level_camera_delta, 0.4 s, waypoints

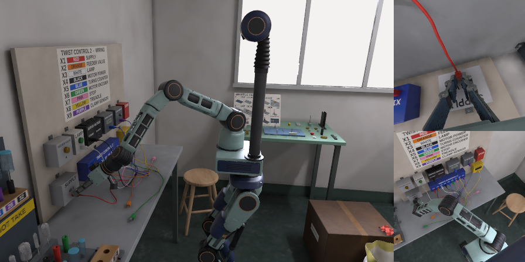R -510 652 1145, -75 65 10, -13 0 -99, 15. Base. Camera 744, 1 30 95, 100 -2 0

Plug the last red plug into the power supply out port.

R501500500500500501512 B500500500
